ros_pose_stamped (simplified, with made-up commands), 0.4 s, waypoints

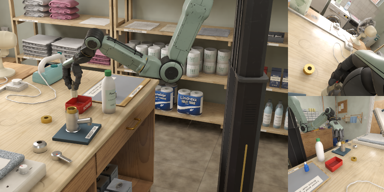R 631 -24 179, 0 -1 -100, 79 -61 0, 8, tips 19 43 148, 32 70 150, 8 72 149, -14 51 67. Camera 306 1645 850, 1 -92 -40, -100 -1 1
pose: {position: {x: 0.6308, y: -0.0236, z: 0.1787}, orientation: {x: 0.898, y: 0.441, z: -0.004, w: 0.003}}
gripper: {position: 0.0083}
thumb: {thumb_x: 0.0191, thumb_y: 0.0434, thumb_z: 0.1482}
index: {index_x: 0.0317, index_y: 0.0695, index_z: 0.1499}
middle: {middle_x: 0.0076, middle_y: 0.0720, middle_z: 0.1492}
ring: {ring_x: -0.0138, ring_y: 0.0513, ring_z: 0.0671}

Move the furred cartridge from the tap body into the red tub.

pose: {position: {x: 0.6368, y: -0.1051, z: 0.1459}, orientation: {x: 0.977, y: 0.214, z: -0.003, w: 0.011}}
gripper: {position: 0.0000}
thumb: {thumb_x: 0.0223, thumb_y: 0.0695, thumb_z: 0.1381}
index: {index_x: 0.0284, index_y: 0.0552, index_z: 0.1442}
middle: {middle_x: 0.0070, middle_y: 0.0600, middle_z: 0.1436}
ring: {ring_x: -0.0138, ring_y: 0.0511, ring_z: 0.0676}
